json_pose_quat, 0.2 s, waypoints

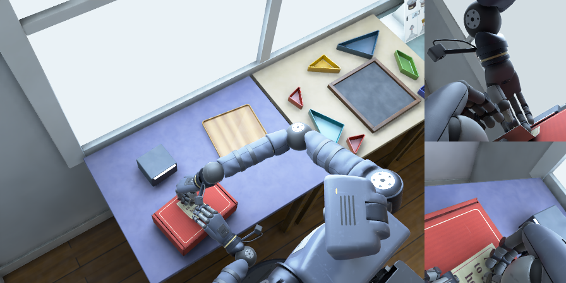R 525 110 101, -22 7 -97, 85 50 -15, 3, tips 15 37 124, 21 57 125, 4 55 125, -13 56 121, -27 59 109. L 459 101 127, 88 5 -47, -47 -5 -88, 22, tips 15 -26 124, 21 -63 125, 4 -64 125, -12 -64 121, -27 -66 109. Base. Camera 63 472 1603, 34 -35 -87, -68 -74 3
{"right": {"position": [0.525, 0.110, 0.101], "rotation": [0.112, -0.500, -0.859, 0.024], "gripper": 0.003, "thumb": [0.015, 0.037, 0.124], "index": [0.021, 0.057, 0.125], "middle": [0.004, 0.055, 0.125], "ring": [-0.013, 0.056, 0.121], "little": [-0.027, 0.059, 0.109]}, "left": {"position": [0.459, 0.101, 0.127], "rotation": [0.370, -0.629, 0.583, -0.356], "gripper": 0.022, "thumb": [0.015, -0.026, 0.124], "index": [0.021, -0.063, 0.125], "middle": [0.004, -0.064, 0.125], "ring": [-0.012, -0.064, 0.121], "little": [-0.027, -0.066, 0.109]}, "base": [0.000, 0.000, 0.000]}

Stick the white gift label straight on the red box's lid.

{"right": {"position": [0.524, 0.108, 0.095], "rotation": [0.116, -0.500, -0.858, 0.027], "gripper": 0.007, "index": [0.021, 0.056, 0.125], "middle": [0.004, 0.061, 0.129], "ring": [-0.013, 0.061, 0.123]}, "left": {"position": [0.459, 0.101, 0.125], "rotation": [0.370, -0.630, 0.583, -0.356], "gripper": 0.026, "thumb": [0.015, -0.024, 0.125], "index": [0.021, -0.064, 0.125], "little": [-0.027, -0.067, 0.109]}, "base": [0.000, 0.000, 0.001]}
